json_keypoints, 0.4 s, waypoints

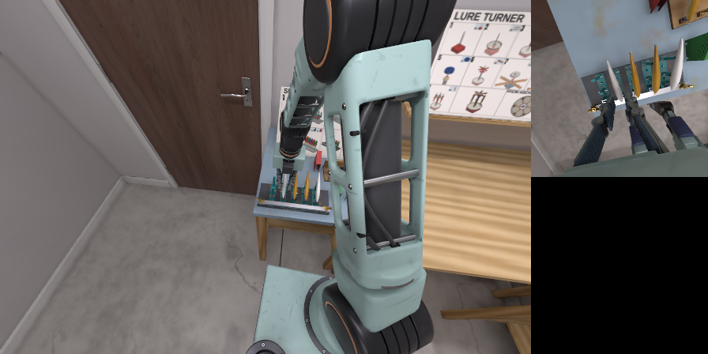R 416 157 117, 0 0 -100, 5 -100 0, 22. Base. Camera -8 149 740, 57 11 -81, 19 -98 0
{"arm": {"points": [416.2, 156.5, 236.6, 415.0, 177.9, 116.7, 416.9, 136.0, 116.5]}, "base": [0.0, 0.0, 0.000]}

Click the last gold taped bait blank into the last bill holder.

{"arm": {"points": [446.0, 120.0, 270.3, 444.7, 143.6, 150.2, 447.5, 95.7, 150.3]}, "base": [0.0, -0.1, 0.000]}
